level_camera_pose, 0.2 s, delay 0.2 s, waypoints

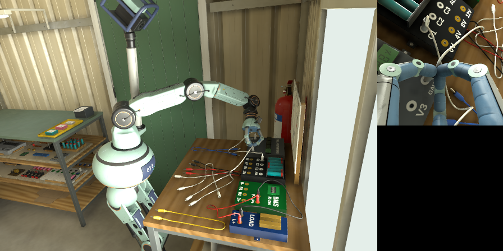R 268 638 1168, -15 71 -69, -97 1 23, 1, tips 0 -15 133, 6 -1 135, -4 2 134. Base. Camera 711, -4 39 92, 100 9 0
R567660542485571431403501523001t500500500i500500500m500500500 B500500500

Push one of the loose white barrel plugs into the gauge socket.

R567661545489589455403500523000t500506496i487497491m511494491 B500501500
